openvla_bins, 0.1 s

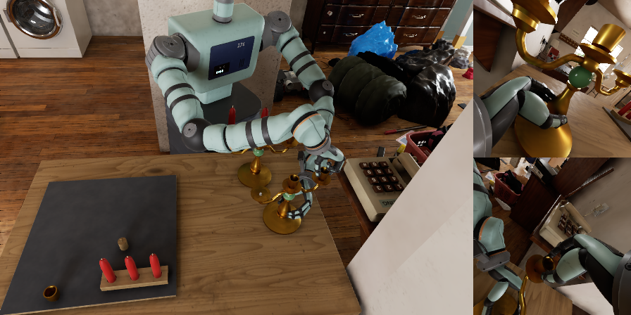R 246 41 837, -6 71 70, 100 5 3, 13, tips 8 20 105, 17 55 106, 5 38 58. L 150 153 908, -86 47 -19, -48 -65 59, 32, tips 13 -15 105, 17 -59 105, 3 -60 106. Base. Camera 790, 7 -70 -71

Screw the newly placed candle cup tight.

128 128 128 128 128 128 0 129 128 128 128 128 128 128 128 128 128 128 128 128 128 128 53 128 128 128 128 128 128 128 128 128 128 128 128
